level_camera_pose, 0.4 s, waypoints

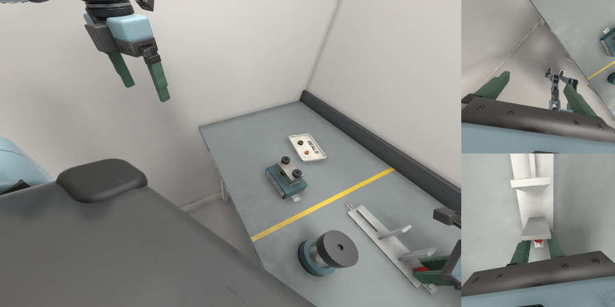R 444 438 28, -1 100 1, 85 0 53, 32. L -190 160 335, 0 100 0, 85 0 -53, 110. Base. Camera 1288, 0 75 66, 100 0 0
R611609257499600501585500553032 L452540334500600500585500447110 B500500500

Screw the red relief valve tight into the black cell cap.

R611610257499600501585500553010
